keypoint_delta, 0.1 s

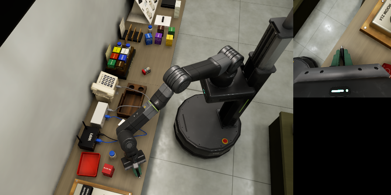R -44 1231 308, 20 88 -43, -91 1 -42, 12. Base. Camera 1253, 0 85 53, 100 0 0

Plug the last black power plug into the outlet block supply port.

R501500501495500498503500502 B500500500
